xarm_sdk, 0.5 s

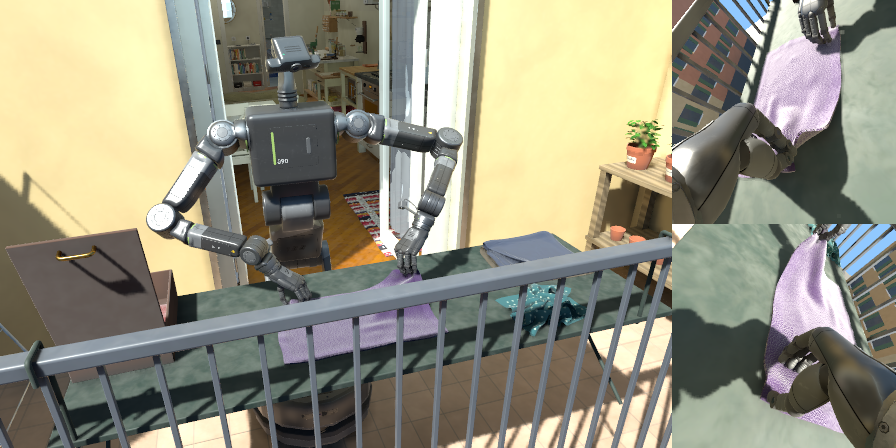R 316 -61 767, 0 0 -100, 28 96 0, 41, tips 15 18 124, 21 74 125, 4 74 125, -12 74 122, -28 77 109. L 346 296 852, 0 0 -100, -53 85 0, 0, tips 13 -40 124, 22 -44 124, 5 -55 128, -12 -47 122, -27 -49 109. Base. Camera 1597 -143 1623, -89 16 -42, 19 98 -4
right.set_servo_cartesian([316.1, -60.7, 766.9, 180.0, 0.1, 163.6])
right.set_gripper_position(364)
right.move_thumb(14.5, 18.2, 124.5)
right.move_index(20.5, 74.5, 125.2)
right.move_middle(3.9, 74.2, 125.2)
right.move_ring(-12.3, 74.2, 121.6)
right.move_little(-28.0, 77.0, 109.4)
left.set_servo_cartesian([346.0, 295.8, 852.2, -179.9, -0.1, -148.1])
left.set_gripper_position(0)
left.move_thumb(13.4, -40.3, 123.8)
left.move_index(22.4, -44.5, 123.7)
left.move_middle(4.7, -54.6, 127.6)
left.move_ring(-12.4, -47.4, 121.7)
left.move_little(-27.3, -48.7, 109.3)
base.move(0.0, 0.0, 0.0)

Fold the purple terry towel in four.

right.set_servo_cartesian([315.5, -62.1, 764.5, 180.3, 0.0, 163.6])
right.set_gripper_position(232)
right.move_thumb(15.5, 25.2, 124.5)
right.move_index(21.0, 67.0, 125.1)
right.move_middle(3.9, 65.2, 125.1)
right.move_ring(-12.3, 64.4, 121.6)
right.move_little(-27.5, 68.0, 109.4)
left.set_servo_cartesian([346.3, 295.8, 852.1, -180.0, -0.1, -148.0])
left.move_thumb(18.1, -64.4, 113.0)
left.move_index(19.1, -34.4, 119.0)
left.move_middle(4.5, -42.7, 121.4)
left.move_ring(-12.3, -46.4, 121.5)
left.move_little(-27.2, -48.7, 109.3)
base.move(0.0, 0.2, 0.0)
